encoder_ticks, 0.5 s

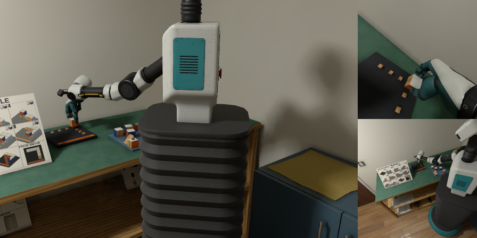R joints 46 18 37 -8 -53 35, 622 -485 66, 0 -1 -100, 75 -66 0, 31, tips 15 23 124, 24 69 126, 6 69 125, -10 43 56, -22 42 51. Torso joints 453. Base. Camera -109 1111 639, 12 -94 -32, -99 -12 1
2571,2255,2472,1955,1448,2446,31,15,23,124,24,69,126,6,69,125,-10,43,56,-22,42,51,453,0,0,2048

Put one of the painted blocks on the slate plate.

2583,2251,2424,1943,1485,2455,16,17,41,120,23,58,123,6,60,122,-11,42,56,-21,41,52,453,0,0,2048
